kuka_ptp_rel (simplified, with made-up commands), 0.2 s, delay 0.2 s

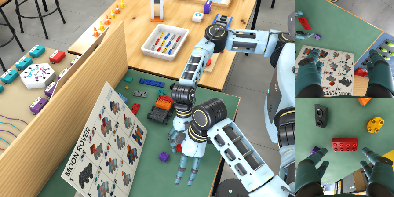R joints 93 5 -102 84 -74 62 52, 407 125 946, -13 32 -94, -93 -37 0, 82, tips 18 -49 131, 19 49 131, -19 48 131, -19 -50 132. L joints 151 82 -120 123 -80 101 141, 395 347 1155, 26 5 -96, -21 98 0, 112, tips 19 66 131, 19 -66 131, -19 -66 131, -19 66 131. Torso joints 718. Base. Camera 353 900 1973, 18 -69 -71, -97 -22 -3

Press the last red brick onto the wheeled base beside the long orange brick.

R: PTP_REL {A1 -0.06, A2 -0.03, A3 -0.06, A4 -0.01, A5 -0.06, A6 -0.08, A7 0.03}
R: GRIP(74.3)
R: SET_index({index_x 0.0, index_y -2.8, index_z 0.0})
R: SET_middle({middle_x 0.0, middle_y -2.6, middle_z 0.0})
R: SET_ring({ring_x 0.0, ring_y 1.8, ring_z 0.0})
